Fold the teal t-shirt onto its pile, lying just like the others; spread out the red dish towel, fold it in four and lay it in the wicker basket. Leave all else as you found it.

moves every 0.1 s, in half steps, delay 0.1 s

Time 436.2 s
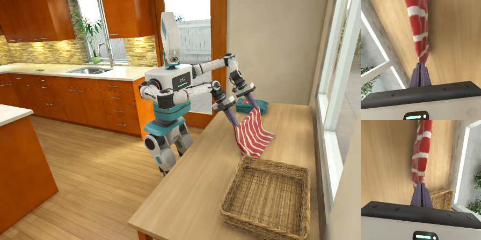C524 R572647538546586477568449447002e477589513 L619647599552584486432551553003e590578682

R458554534 L456554533e503518514
R457552531501500503500 L459552532e502510511
R457552531 L457552531501500503500
R456556533 L456556533
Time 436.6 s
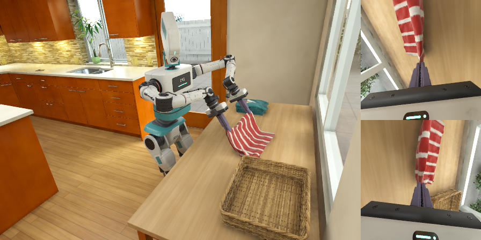C524 R562659545546586477568450447002e475593512 L609659606552584486432550553003e591581685

R459552532502498501500 L459554532502498501500
R459554532 L459554532502498501500
R460554531503500502500 L459554532
R459554532 L459552532502500501500
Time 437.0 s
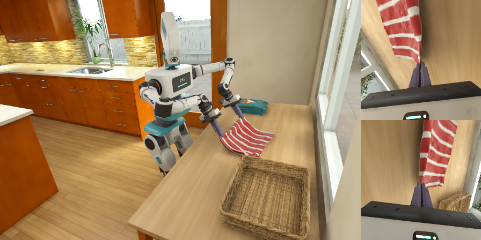C524 R553671552545586478569451447002e473599511 L600671613551585487431549553003e591587687

R456552533501500503500 L459552532
R456548533 L457548531502500504500
R460540531502500501500 L459542532
R464534529 L463534530e501516498
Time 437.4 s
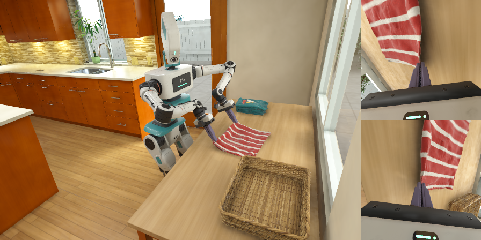C524 R544682559544587479570452447002e473607512 L590682619550586488430548554003e592593687

R471526521501500503500 L472524524502500501500
R480516515 L481516514
R490508508 L488510507
hold
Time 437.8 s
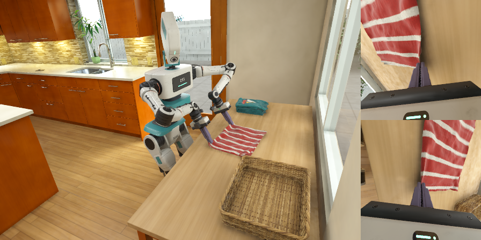C524 R538686563543588479570453446002e473611513 L585686624549586489430547554003e592596687

L500500500
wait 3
R500498500500500500517 L500498500500500500517
R500496500 L500496500
R500496500 L500496500
